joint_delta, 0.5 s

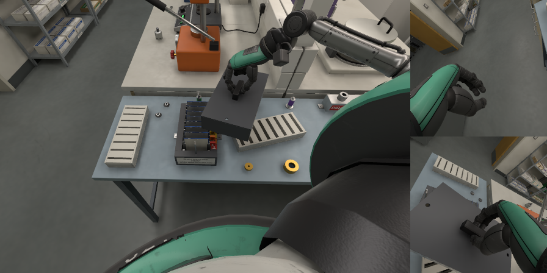R joints -6 73 4 111 88 -61 -25, 417 -341 236, -2 0 -100, 76 65 -1, 13, tips 15 34 123, 24 61 125, 6 61 124, -10 43 56, -22 42 51. L joints -10 36 37 127 49 -92 -3, 364 429 277, 1 1 -100, -100 0 -1, 9, tips 14 -35 124, 23 -59 126, 6 -59 125, -10 -41 66, -21 -40 59. Torso joints 440. Base. Head -29 54. Camera 66 -35 630, 51 -28 -82, -48 -88 0

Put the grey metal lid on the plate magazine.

R853278238406407336416487t502522491i499490496m499489495r500500500l500500500 L499499503501502499499499m501500500r500500500l500500500 B500500500
